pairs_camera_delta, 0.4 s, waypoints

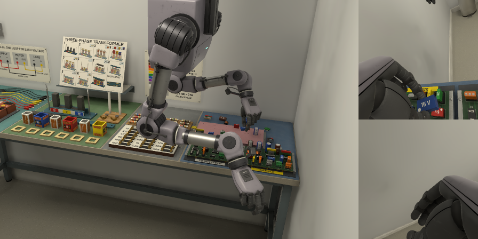R 242 288 1135, 8 94 34, 42 28 -87, 17, tips 15 31 124, 22 63 125, 5 62 125, -11 40 66, -27 38 59. L 310 36 1602, -5 91 42, -33 -41 85, 6, tips 15 -31 124, 22 -60 125, 5 -45 63, -12 -43 56, -28 -40 51. Base. Camera 844, 3 -91 -42

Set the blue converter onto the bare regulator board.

R: position x=+0 y=+0 z=+0 rotation rx=+0.1 ry=+0.0 rz=+0.0 thumb thumb_x=+0 thumb_y=+0 thumb_z=+0 index index_x=+0 index_y=+1 index_z=+0 middle middle_x=+0 middle_y=+0 middle_z=+0 ring ring_x=+0 ring_y=+0 ring_z=+0 little little_x=+0 little_y=+0 little_z=-1 | L: position x=-6 y=+0 z=-8 rotation rx=+0.1 ry=+0.0 rz=+0.4 grip=-6 thumb thumb_x=+3 thumb_y=-12 thumb_z=-4 index index_x=-1 index_y=+11 index_z=-4 middle middle_x=+0 middle_y=+0 middle_z=+0 ring ring_x=+0 ring_y=+0 ring_z=+0 little little_x=+0 little_y=+0 little_z=+0 | base forward=+0 left=+0 turn_left=+0.0
